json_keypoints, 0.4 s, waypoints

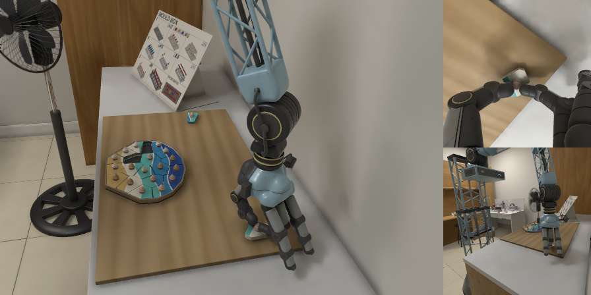R 737 -138 37, 0 -1 -100, 42 -91 1, 8, tips 0 -17 158, 30 115 165, 0 14 160, -30 113 166. Base. Camera 441 -645 615, 30 78 -54, 94 -32 6
{"arm": {"points": [737.1, -136.6, 156.8, 731.5, -125.3, 36.7, 743.1, -150.6, 37.0], "thumb": [0.0, -17.4, 157.8], "index": [30.3, 114.7, 165.3], "middle": [0.0, 13.8, 160.2], "ring": [-30.3, 113.4, 166.0]}, "base": [0.0, 0.0, 0.000]}

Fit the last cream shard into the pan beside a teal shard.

{"arm": {"points": [726.2, -118.6, 186.2, 720.7, -111.4, 66.1, 732.1, -127.8, 66.3], "thumb": [0.0, -16.0, 156.9], "index": [30.3, 114.0, 165.9], "middle": [0.0, 11.5, 158.4], "ring": [-30.3, 110.3, 168.0]}, "base": [0.1, 0.0, 0.000]}
